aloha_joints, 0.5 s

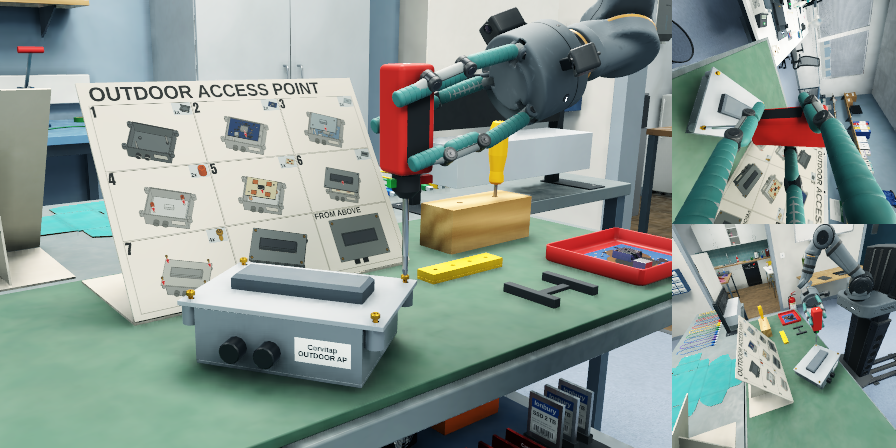R joints -51 89 34 129 -91 -97 105, 439 223 245, 17 94 -30, -46 34 82, 60. Torso joints 798. Camera -75 696 314, 77 -59 -24, -60 -80 1
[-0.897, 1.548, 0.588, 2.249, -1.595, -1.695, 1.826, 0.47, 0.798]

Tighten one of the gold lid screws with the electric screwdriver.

[-0.898, 1.542, 0.615, 2.240, -1.599, -1.670, 1.810, 0.35, 0.797]
